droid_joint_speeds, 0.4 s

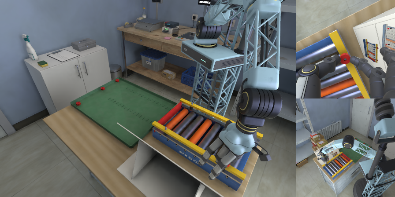R joints -68 52 -9 81 6 46 59, 440 694 135, 6 0 -100, 100 -1 6, 22, tips 0 -25 175, 30 94 176, 0 21 178, -30 94 176. Torso joints 626. Base. Camera 860 931 715, -30 -74 -60, -93 38 0

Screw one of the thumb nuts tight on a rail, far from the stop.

[-0.24, 0.10, -0.42, -0.10, 0.43, 0.19, 1.52, 0.95, 0.000, 0.000, 0.000, 0.000, 0.000, 0.000, 0.000, 0.000, 0.000, 0.000, 0.000, 0.000, 0.000, 0.000, 0.000, 0.000]
